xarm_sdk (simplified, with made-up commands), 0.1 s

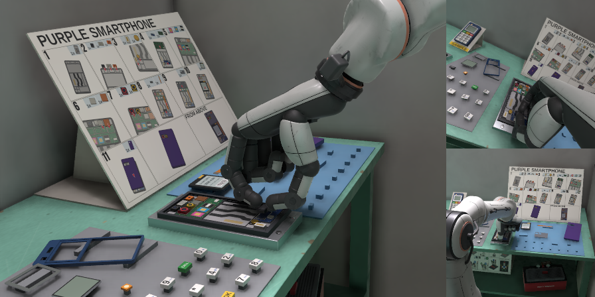R 570 29 789, 4 18 -98, 99 -10 2, 0, tips 25 52 154, 26 80 158, 9 62 96, -14 59 85, -31 57 77. Base. Camera 281 654 1098, 47 -83 -30, -88 -47 -5
arm.set_servo_cartesian([570.2, 28.8, 788.8, 179.0, -10.6, 84.5])
arm.set_gripper_position(0)
arm.move_thumb(24.9, 52.2, 154.4)
arm.move_index(25.9, 80.2, 157.5)
arm.move_middle(9.2, 62.1, 95.5)
arm.move_ring(-14.1, 58.6, 85.3)
arm.move_little(-30.7, 57.3, 77.1)
base.move(0.0, 0.0, 0.0)

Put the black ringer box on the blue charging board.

arm.set_servo_cartesian([570.9, 29.0, 781.8, 179.0, -10.6, 84.5])
arm.move_thumb(25.3, 54.7, 153.4)
arm.move_index(26.2, 78.0, 156.5)
arm.move_middle(9.1, 62.3, 95.8)
arm.move_ring(-14.3, 58.3, 85.8)
arm.move_little(-30.1, 56.9, 77.9)
